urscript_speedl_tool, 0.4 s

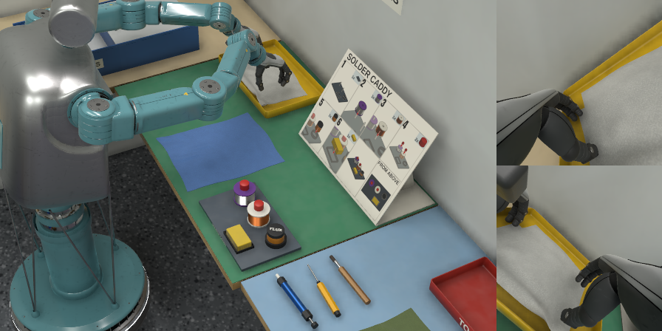R 69 1420 1943, 2 100 2, 89 -2 45, 55, tips 15 12 124, 21 82 125, 4 82 125. L -4 1455 2142, 0 100 0, -74 0 -68, 58, tips 15 -11 124, 21 -83 125, 4 -83 125. Base. Camera 1475, 0 67 74, 100 0 0

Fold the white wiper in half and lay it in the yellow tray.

speedl(in_tool([0.000, 0.000, 0.000, 0.00, 0.00, 0.00]), a=5) # right
rq_move(110) # right
set_thumb([0.000, 0.000, 0.000]) # right
set_index([0.000, 0.000, 0.000]) # right
set_middle([0.000, 0.000, 0.000]) # right
speedl(in_tool([0.004, -0.012, 0.001, -0.01, 0.00, 0.12]), a=5) # left
rq_move(73) # left
set_thumb([-0.002, 0.011, 0.000]) # left
set_index([0.000, -0.005, 0.000]) # left
set_middle([0.000, -0.005, 0.000]) # left
set_base([0.000, 0.000, 0.000])
